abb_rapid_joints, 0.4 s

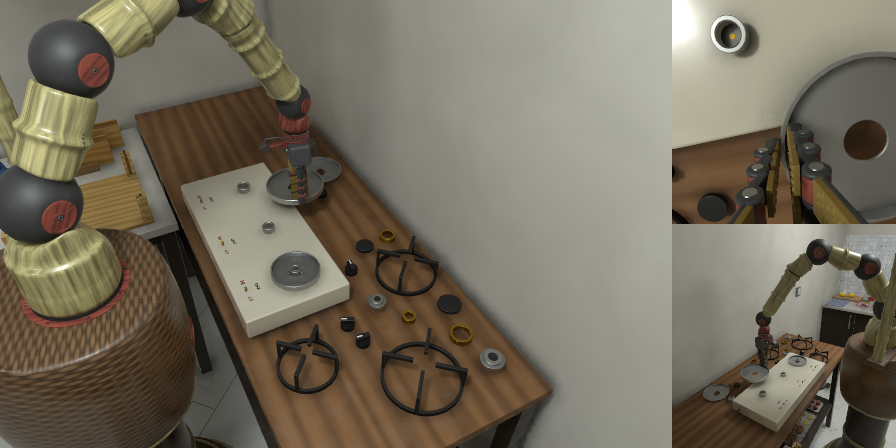R joints -38 34 30 83 -2 32 38, 517 370 126, 1 -1 -100, -2 100 -1, 6. Torso joints 410. Base. Camera 310 -748 1008, 20 73 -66, 96 -27 -1
MoveAbsJ [-37.6,34.5,30.1,82.9,-1.6,32.2,38.0], vmax, fine, tool0;
g_MoveTo 5.9;
Set_torso [410.0];
Set_base [0.0,0.0,0.0];

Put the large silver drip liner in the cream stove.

MoveAbsJ [-46.4,29.4,32.8,89.0,-0.7,28.8,46.1], vmax, fine, tool0;
g_MoveTo 0.0;
